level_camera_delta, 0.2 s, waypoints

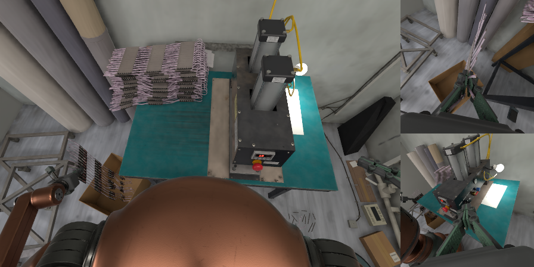R 493 557 187, -51 50 70, 81 0 59, 0. L -615 972 288, -16 78 61, 96 -3 29, 2. Camera 1693, 0 89 46, 100 0 0

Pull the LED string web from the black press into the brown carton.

R500500500500500500501 L502559499498495501498
